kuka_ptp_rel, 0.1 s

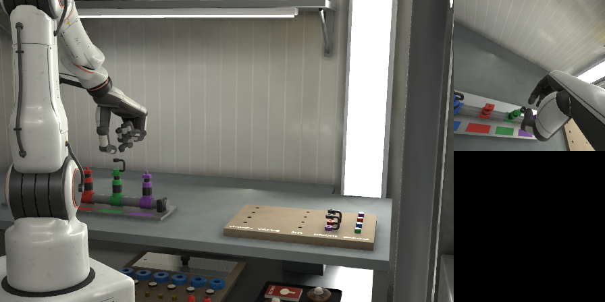R joints -47 -7 122 -46 46 45, 446 331 159, 0 0 -100, 98 20 0, 3, tips 24 49 154, 25 85 157, 9 62 105, -14 58 90, -31 56 83. Torso joints 458. Base. Camera -445 -993 472, 69 70 -19, 71 -70 1

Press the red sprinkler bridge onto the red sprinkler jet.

PTP_REL {A1 2.91, A2 -1.06, A3 0.69, A4 2.30, A5 -1.24, A6 -3.61}
GRIP(7.4)
SET_little({little_x 0.7, little_y -0.2, little_z 1.4})
